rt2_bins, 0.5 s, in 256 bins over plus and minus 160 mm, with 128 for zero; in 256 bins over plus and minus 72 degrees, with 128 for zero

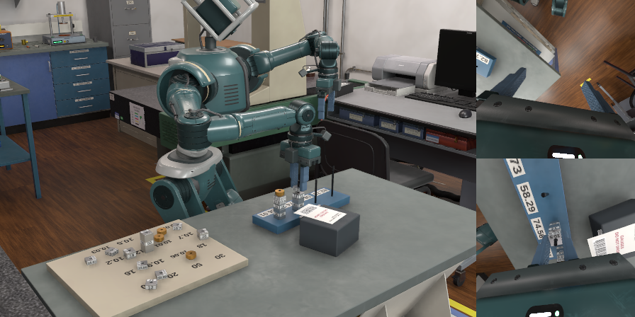R 429 -266 103, -1 0 -100, 91 -41 -1, 23. L 381 169 209, 0 0 -100, 0 100 0, 110. Base. Camera 879 -1665 678, -39 86 -32, 91 41 -1

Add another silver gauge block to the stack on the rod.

0 128 129 123 128 128 128 209 128 128 128 128 128 128 0 128 128 128
